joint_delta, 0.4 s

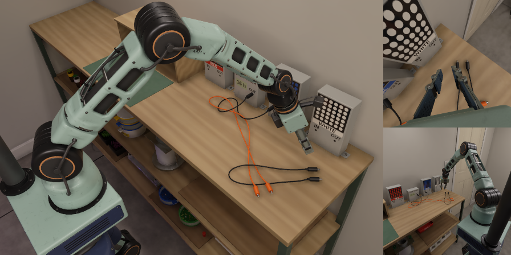R joints 26 44 8 90 -28 24 36, 645 -254 91, 35 -23 -91, -56 -83 0, 30. Torso joints 413. Base. Camera -42 -630 876, 42 59 -69, 76 -64 -8

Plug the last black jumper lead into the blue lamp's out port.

R468532431479506494600500
